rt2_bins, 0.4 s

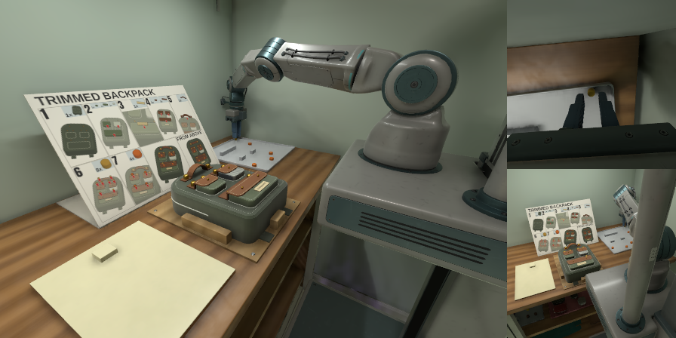R 706 -289 33, 0 0 -100, 2 -100 0, 21. Base. Camera 94 587 324, 46 -79 -40, -86 -51 3

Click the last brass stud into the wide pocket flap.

0 128 128 118 128 128 128 206 128 128 128
